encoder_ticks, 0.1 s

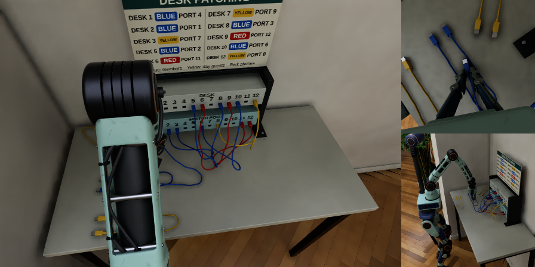R joints -7 39 2 118 45 23 -111, 467 145 23, 7 30 -95, 98 -22 1, 13. Torso joints 402. Base. Camera 23 -75 820, 64 -1 -77, 1 -100 2
1968,2487,2065,3391,2559,2307,785,13,402,0,0,2048

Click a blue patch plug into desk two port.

1968,2491,2066,3388,2559,2305,784,0,402,0,0,2048
